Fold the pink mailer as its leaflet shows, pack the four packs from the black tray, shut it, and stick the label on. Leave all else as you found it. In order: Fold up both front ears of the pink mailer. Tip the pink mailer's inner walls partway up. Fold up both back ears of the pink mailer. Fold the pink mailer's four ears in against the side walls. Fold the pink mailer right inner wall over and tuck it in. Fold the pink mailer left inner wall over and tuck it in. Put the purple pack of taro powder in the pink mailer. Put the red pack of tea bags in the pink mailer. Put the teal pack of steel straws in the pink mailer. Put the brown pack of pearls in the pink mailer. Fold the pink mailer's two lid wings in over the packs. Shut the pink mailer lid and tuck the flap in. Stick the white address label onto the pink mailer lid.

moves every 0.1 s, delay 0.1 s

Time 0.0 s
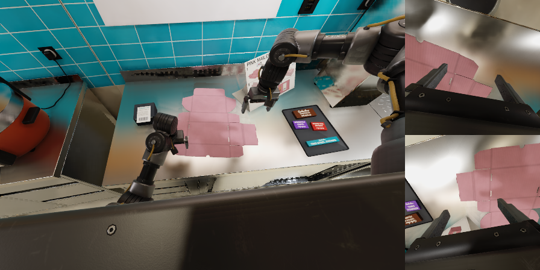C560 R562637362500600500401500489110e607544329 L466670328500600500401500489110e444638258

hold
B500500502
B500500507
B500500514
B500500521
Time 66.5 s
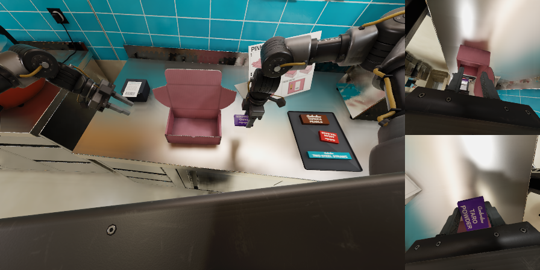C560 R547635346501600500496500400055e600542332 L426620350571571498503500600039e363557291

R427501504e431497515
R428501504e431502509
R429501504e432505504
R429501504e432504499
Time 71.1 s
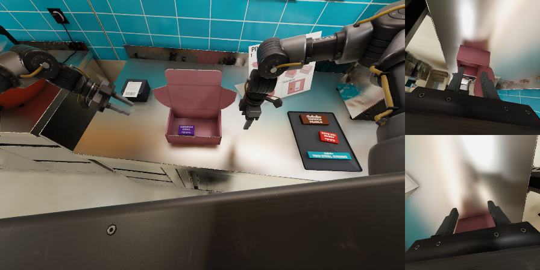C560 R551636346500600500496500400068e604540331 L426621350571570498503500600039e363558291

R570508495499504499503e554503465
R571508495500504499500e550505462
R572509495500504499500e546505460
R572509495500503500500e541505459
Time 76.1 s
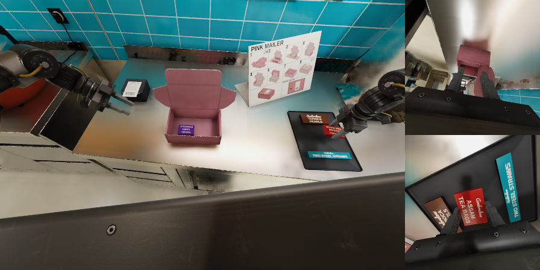C560 R651648340500600501480501402054e650549287 L426620350571571498503500600039e363557291

R433491505500496500500e492493515
R430491504500497501500
R430491503500497501500
R430492503500497501500
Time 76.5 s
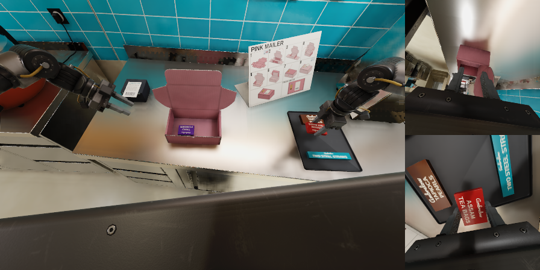C560 R627644342501600500484501401054e647548291 L426621350571571498503500600039e363558291

R431492504500496501500e475495535 Le499500500
R432492505499496500500
R431491504499497500500
R431491504500497500500
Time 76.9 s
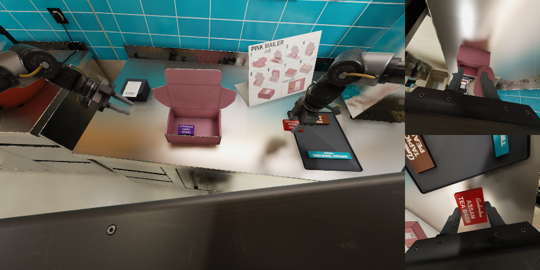C560 R599640343500600500489500401054e638545305 L426620350571571498503500600039e363557291

R430491503500497501500
R431491504500497501500e453494538
R431492504500496501500e449493536
R431494504500496500500e444494534
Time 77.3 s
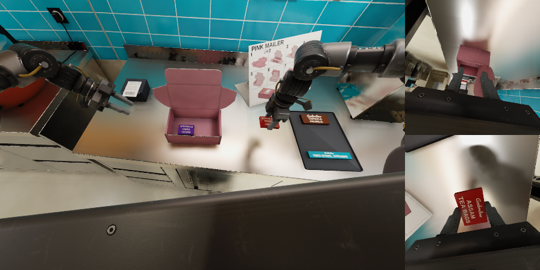C560 R571636345500600500493500400054e621544321 L426620350571571498503500600039e363557291

R431496504e438489531
R431498504e436490527
R431500504e435496522
R431501503e436503517
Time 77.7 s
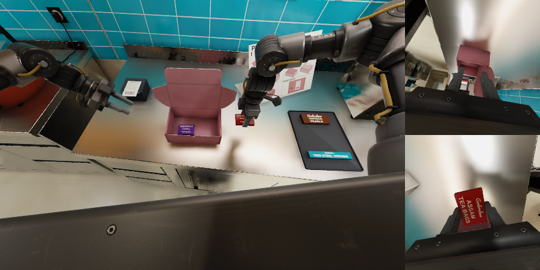C560 R543634346500600500497500400054e596540334 L426620350571571498503500600039e363557291

R431502504e434505512
R433501505e435506507
R440502503e443505503
R452500502e455503500
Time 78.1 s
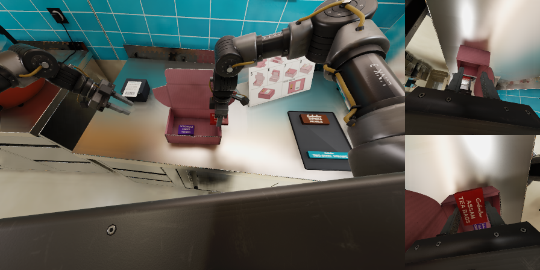C560 R515636348501600500497500400054e569542339 L426620350571571498503500600039e363557291

R473500501e474502499
R491500501e493500500
hold
hold
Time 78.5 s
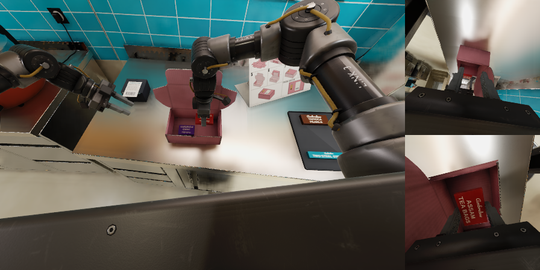C560 R502636349500600500497500400054e557543339 L426621350571570498503500600039e364557291

hold
hold
R499521500
R500542500
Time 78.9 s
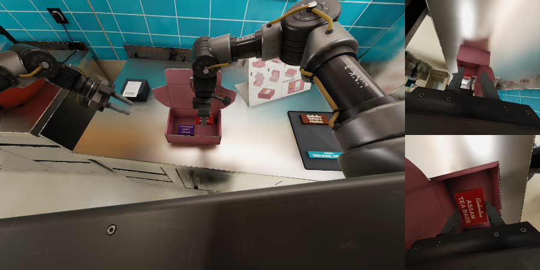C560 R502636349500600500497500400054e557543339 L426620350571571498503500600039e363557291

R501552499
R500549500
R500538500
R500526499500500500513
